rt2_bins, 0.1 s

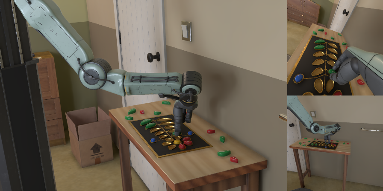R 478 333 24, -15 -9 -98, -52 85 0, 5, tips 19 39 149, 21 72 151, 8 54 76, -13 52 68. Base. Camera 1219 -773 575, -60 74 -29, 79 61 -7

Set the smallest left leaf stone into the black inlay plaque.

0 128 128 128 128 128 128 242 128 127 128 128 129 128 128 128 128 128 128 128 128 128 128
